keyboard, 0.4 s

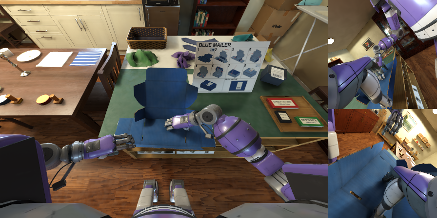R 75 564 235, -3 99 15, -100 -3 3, 96, tips 15 -12 123, 21 100 126, 4 106 126, -13 107 122. L -165 469 105, 42 89 19, -85 46 -27, 75, tips 14 -2 125, 21 -92 125, 4 -92 126, -13 -93 121. Base. Head 0 57. Camera 578, 0 84 54, 100 0 0

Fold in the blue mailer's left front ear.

R> x11 L> a48 f12 s9 k2 e14 j8 x1
